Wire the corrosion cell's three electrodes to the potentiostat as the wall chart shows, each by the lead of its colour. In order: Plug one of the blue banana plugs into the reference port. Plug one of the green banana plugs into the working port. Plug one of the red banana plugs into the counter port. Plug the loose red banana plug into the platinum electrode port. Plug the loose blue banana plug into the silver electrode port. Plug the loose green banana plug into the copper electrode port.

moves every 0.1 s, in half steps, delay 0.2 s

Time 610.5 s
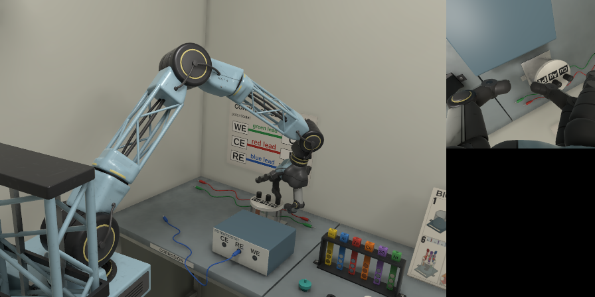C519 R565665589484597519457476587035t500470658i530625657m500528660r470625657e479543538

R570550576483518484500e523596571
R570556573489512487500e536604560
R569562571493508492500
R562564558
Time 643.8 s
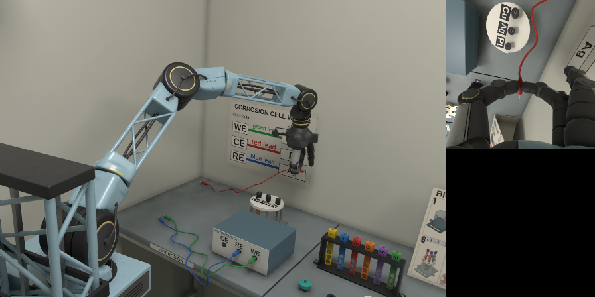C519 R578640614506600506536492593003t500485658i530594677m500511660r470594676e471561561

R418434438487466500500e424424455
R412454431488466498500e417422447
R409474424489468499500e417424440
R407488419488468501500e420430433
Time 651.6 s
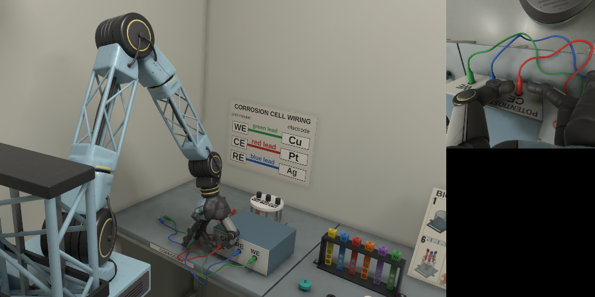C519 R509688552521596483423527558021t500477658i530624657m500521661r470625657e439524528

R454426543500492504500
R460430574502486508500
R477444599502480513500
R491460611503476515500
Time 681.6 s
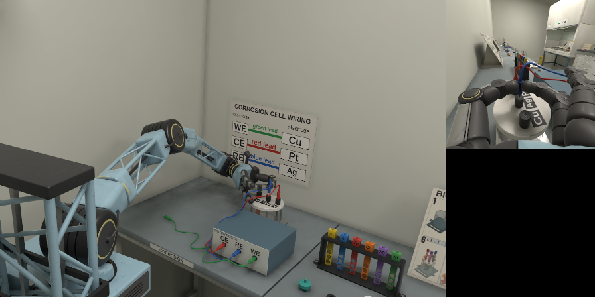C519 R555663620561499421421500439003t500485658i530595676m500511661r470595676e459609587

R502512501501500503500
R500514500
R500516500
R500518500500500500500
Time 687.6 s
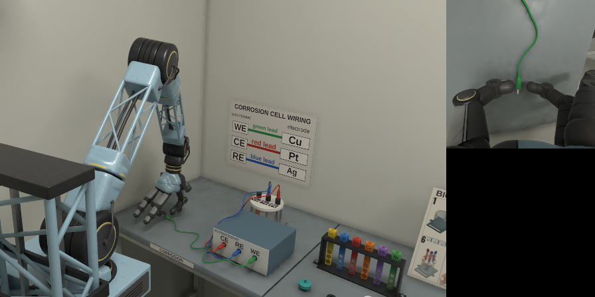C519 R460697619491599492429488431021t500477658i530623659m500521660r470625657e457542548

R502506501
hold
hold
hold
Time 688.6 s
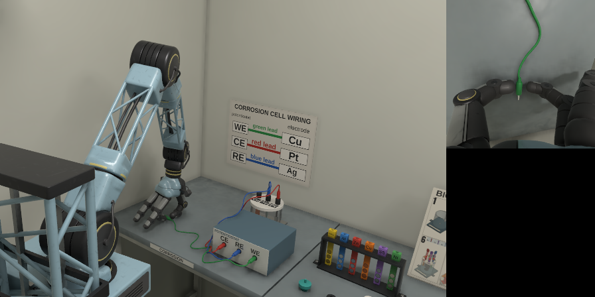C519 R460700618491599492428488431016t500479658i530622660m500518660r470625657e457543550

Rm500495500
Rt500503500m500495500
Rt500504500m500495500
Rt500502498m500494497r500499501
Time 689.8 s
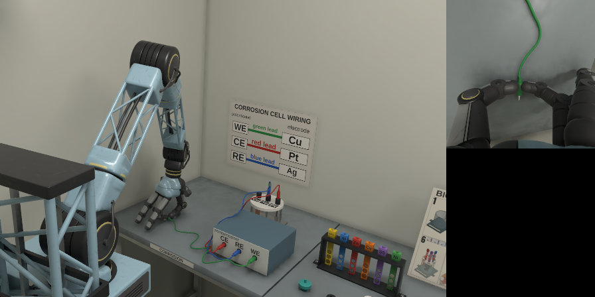C519 R460701618491599492428488431002t500485658i530612667m500510660r470614666e457543550

Ri500498501r500494504
R500498500i500501499r500493504
R498484499
R497468496r500498501
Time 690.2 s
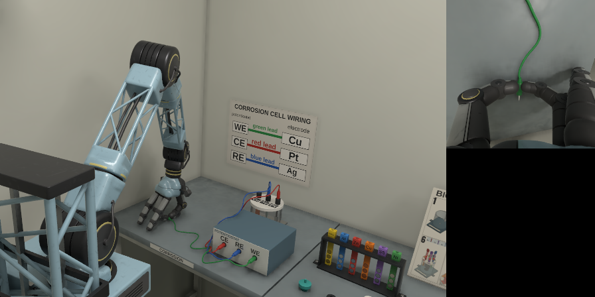C519 R460700618491599492428488431002t500485658i530605672m500510660r470605672e457543550

R495440493r500498501e484466466
R492416489e478454452
R491394486e476446439
R492384485e475446432
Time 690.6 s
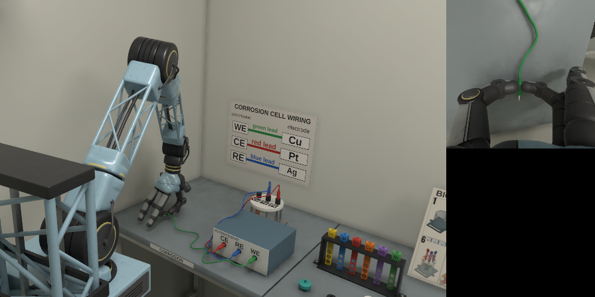C519 R459691617491599492428488431002t500485658i530603673m500510660r470600674e454536543

R492380485e474450430
R494380486e475454432
R497380485e476460435
R500380487e477464438
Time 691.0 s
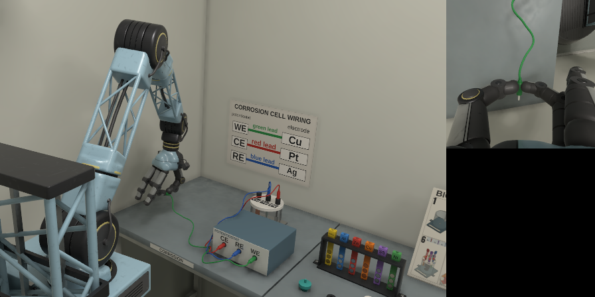C519 R458670615491599493428489431002t500485658i530603673m500510660r470599675e450527531

R505380487
R509380487
R517380489495500497500
R525382491490498493500
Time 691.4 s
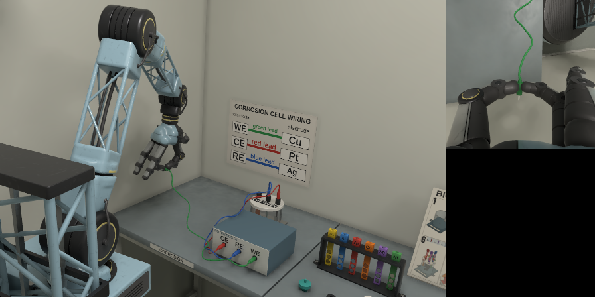C519 R457644612491599493428489431002t500485658i530603673m500510660r470599675e445519517

R538388497481496481500
R554398501473496470500
R574418510468494462500
R594440514465494459500
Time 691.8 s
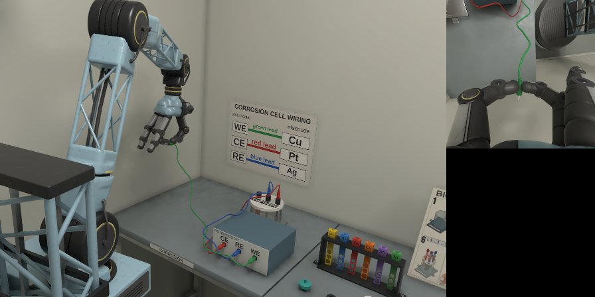C519 R463618609498599486428489431002t500485658i530603673m500510660r470599675e442516510

R608472519466494457500
R614500525466494457500
R614524529466494457500
R610542532466494457500
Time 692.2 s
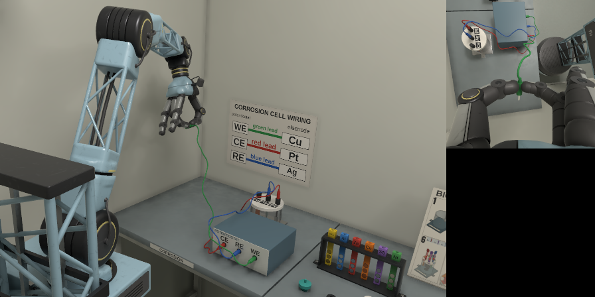C519 R482605611526590465429493430002t500485658i530603673m500510660r470599675e444522523

R606558532466494457500
R602568530466492457500
R595576530466492457500
R589578529468492458500
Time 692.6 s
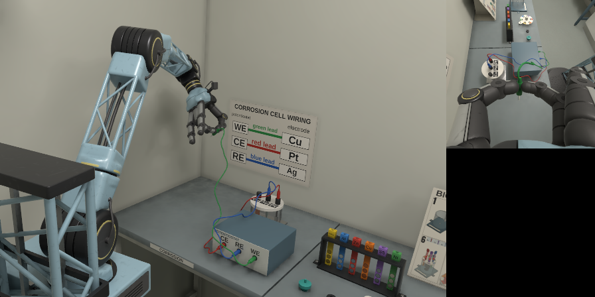C519 R508613618553565445430497428002t500485658i530603673m500510660r470599675e448539549

R581582527469492461500
R576584523471492462500
R571586520472492463500
R566588517473492465500
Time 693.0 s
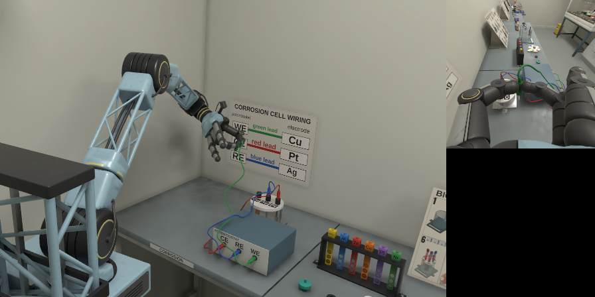C519 R525626622568538437433499426002t500485658i530603673m500510660r470599675e450554563

R560588514476494469500
R556588510481494476500e522604548
R546582504488496484500e527584530
R533560497e520554518
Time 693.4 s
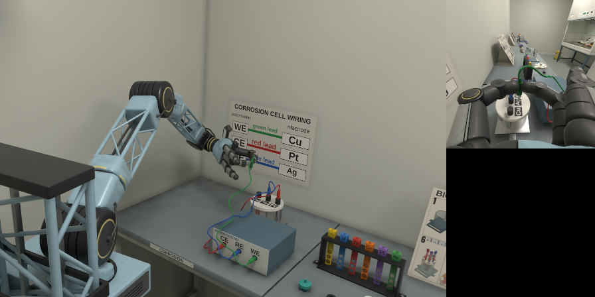C519 R540645626576505436436500424002t500485658i530603673m500510660r470599675e453583580

R519538494
R507518495500498500500
R504510497
hold
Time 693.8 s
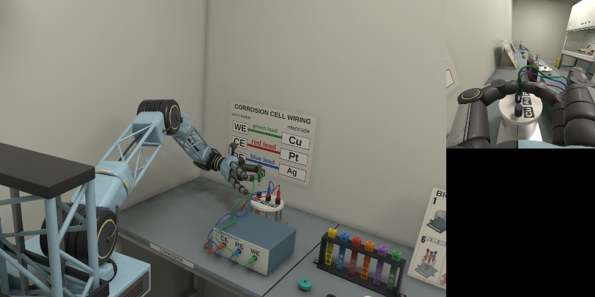C519 R546656626577499436436500423002t500485658i530603673m500510660r470599675e456590583

hold
hold
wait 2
R500508500
R501516498497500501500
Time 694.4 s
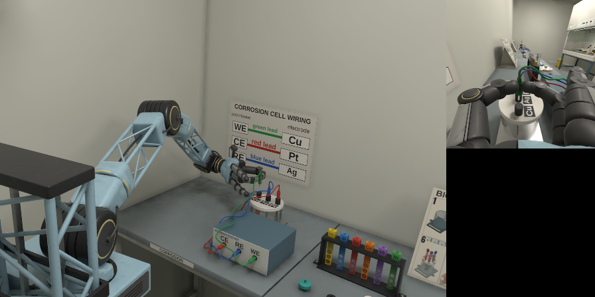C519 R547657626578499437437500422002t500485658i530603673m500510660r470599675e456591583

R501520498
R501516498
R500510500
R500508500
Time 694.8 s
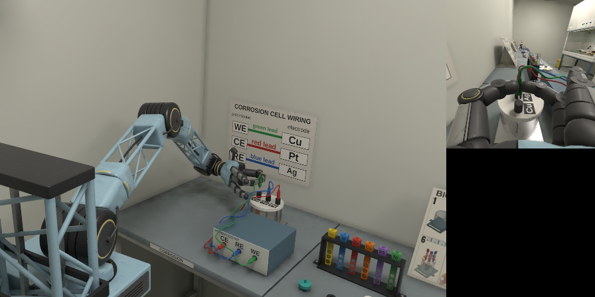C519 R547660626577498437437499423002t500485658i530603673m500510660r470599675e456593584

R498508499
R498508499
R500504500
hold
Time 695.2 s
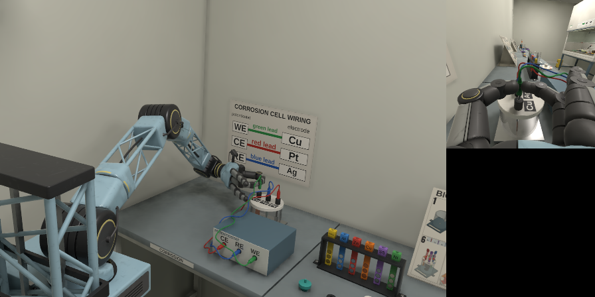C519 R547662626577498437437499423002t500485658i530603673m500510660r470599675e456594584

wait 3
R500504500
R500508500
R500510500
R500512500
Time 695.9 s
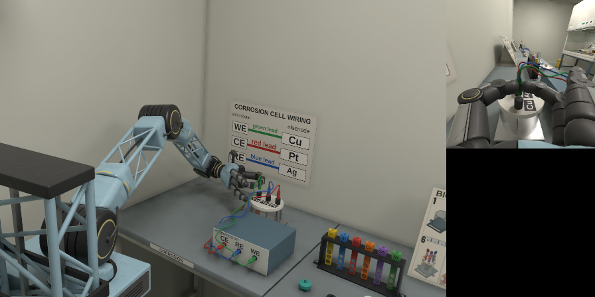C519 R547663626577499437437499423002t500485658i530603673m500510660r470599675e456595584

R500516500
R500514500
R500512500
R500516500
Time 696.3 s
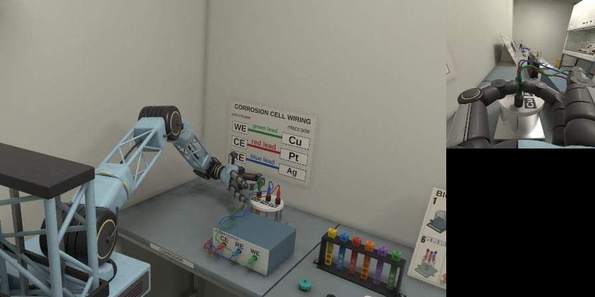C519 R547664626577498437437499423002t500485658i530603673m500510660r470599675e456596585

R500518500
R500520500
hold
hold
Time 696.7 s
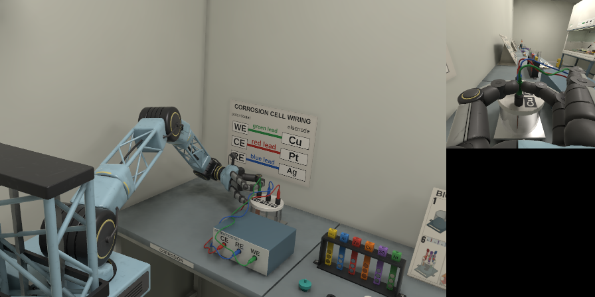C519 R547665626577498437437500423002t500485658i530603673m500510660r470599675e456597585

hold
R500506500
R500500500t500515491i500504498m500476484
Rt500505497i500501499m500491495
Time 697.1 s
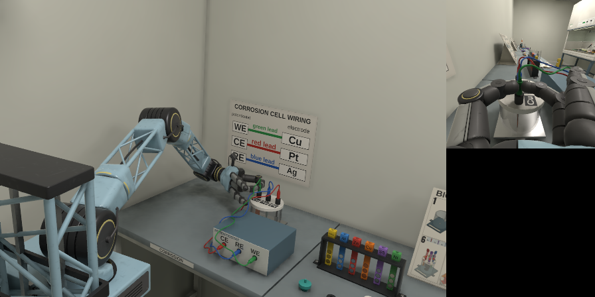C519 R547666626578499437437499422002t500485658i530603673m500510660r470599675e457597585

Rt500499500i500499500m500499500
R500500500i500499501m500501500
Rt500499500
Rt500499500m500501500
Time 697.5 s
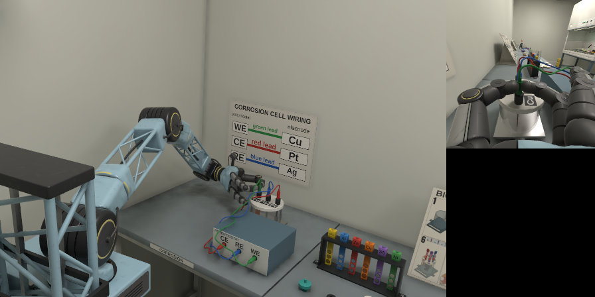C519 R547666626578499437437499422004t500484658i530603673m500511661r470599675e456597585

R501500498t500497500i500502499m500503500r500503498
Rt500493499i500508495m500508499r500511494
Rt500490500i500514490m500510499r500515490
Rt500494500i500510492m500507500r500514490
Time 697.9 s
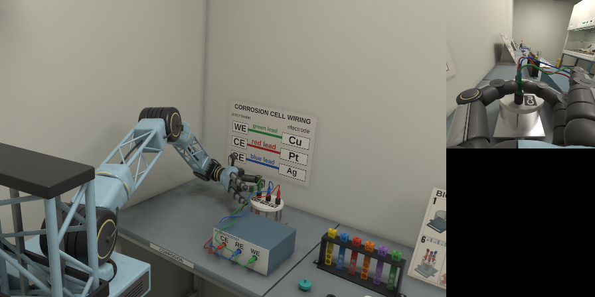C519 R547666626578499437437499422008t500482658i530605672m500513661r470600674e456597585

Rt500499500i500506495m500503500
Ri500505496r500508494
Ri500507494
Ri500507495
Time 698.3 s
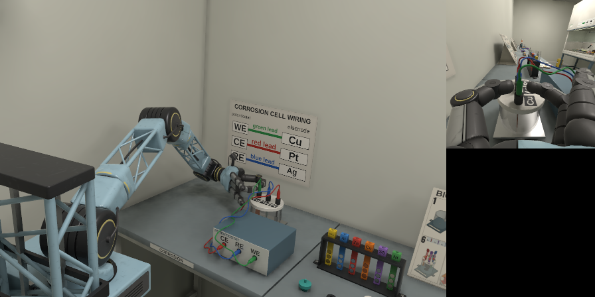C519 R547666626578499437437499422022t500476657i530612667m500521660r470612668e456597585

Rr500505496
Ri500505496r500505496
Ri500505496r500505495
R499500502i500505496r500505495
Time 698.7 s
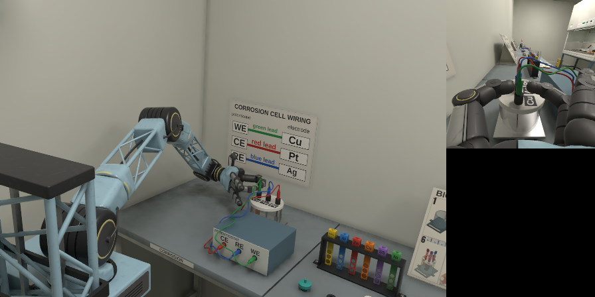C519 R547666626578499437437499422021t500477657i530617664m500521660r470620662e456597585

R492498507i500505496r500505496
R482494513i500505495r500503497
R465486527i500504496r500505496
R452474538t500498500i500504496m500502500r500502498
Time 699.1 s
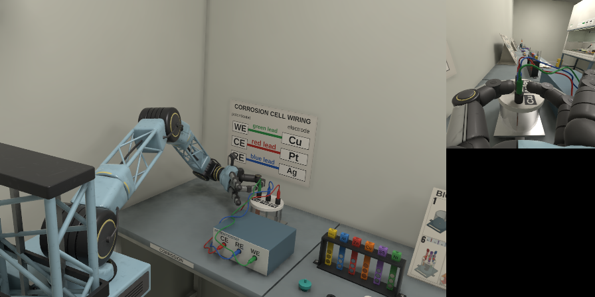C519 R546666627577499437437499423021t500477657i530621660m500521660r470622660e456597585

R445454543t500495500i500503497m500505500
R447434544t500491500m500509500
R456414535t500492500m500508500e454472498
R469406524i500503497
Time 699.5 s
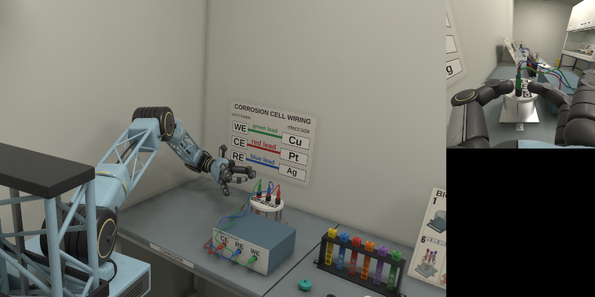C519 R534656636578499437437499422029t500473658i530620661m500525660r470624657e449596586

R482414513i500503497
R494430506i500503497
R499452502i500503497
R499468502i500503497
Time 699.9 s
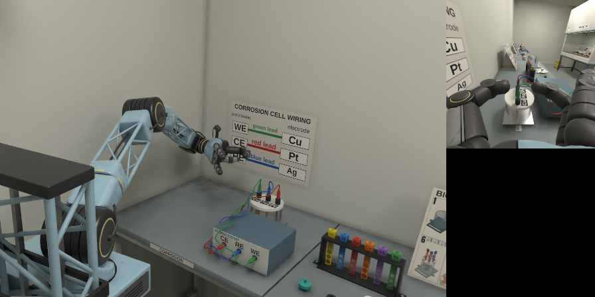C519 R530638640577499437437499423040t500468657i530618663m500530660r470624657e443588585

R500484500
Ri500505496
R501498498i500506495
hold
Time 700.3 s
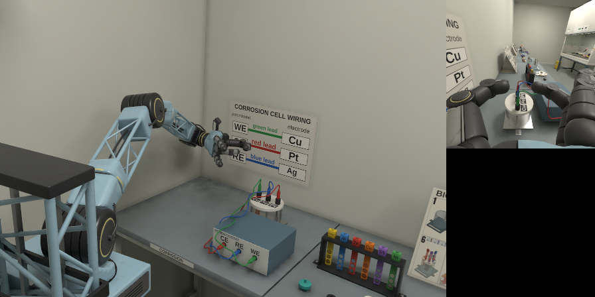C519 R529634640577499437437499423040t500467657i530615665m500530660r470624657e443586584

Ri500505496
Ri500505496
Ri500505496
Ri500503497
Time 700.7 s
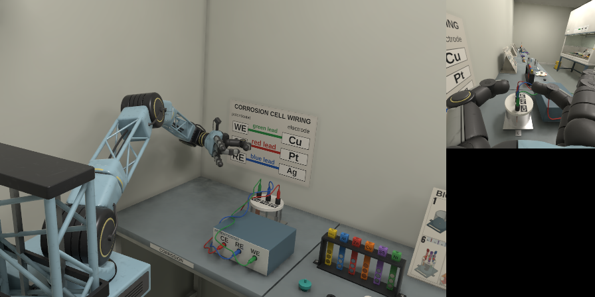C519 R529634640577499437437499423040t500467657i530622660m500530660r470624657e443586584

hold
hold
hold
hold
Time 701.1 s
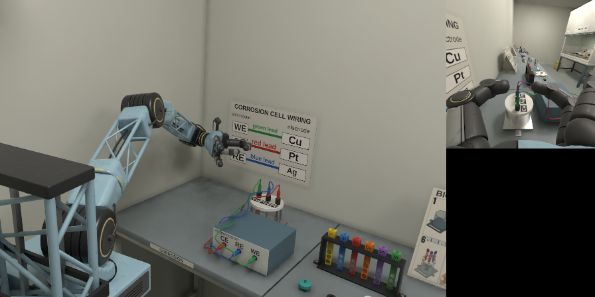C519 R529634640577499437437499423040t500467657i530624658m500530660r470624657e443586584

hold
hold
hold
hold
